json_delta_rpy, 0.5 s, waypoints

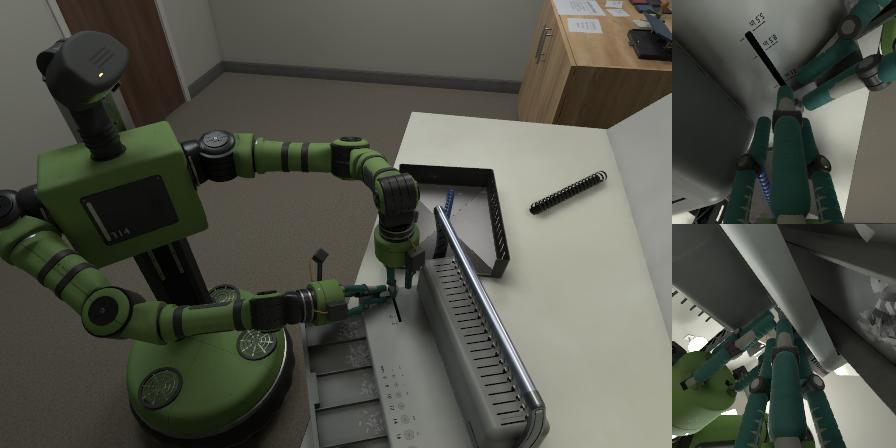R 488 385 54, 14 96 -24, -3 -24 -97, 14. L 493 426 63, 6 3 -100, -44 -90 -6, 31. Camera 922 86 722, -67 33 -67, 48 88 -5

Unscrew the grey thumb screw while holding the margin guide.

{"right": {"position": {"x": 0.0, "y": 0.1, "z": -0.1}, "rotation": {"roll": 0.0, "pitch": 0.1, "yaw": -0.1}, "grip": 0.10}, "left": {"position": {"x": 1.9, "y": -1.3, "z": 0.0}, "rotation": {"roll": 0.9, "pitch": 0.4, "yaw": -13.8}, "grip": 0.15}}
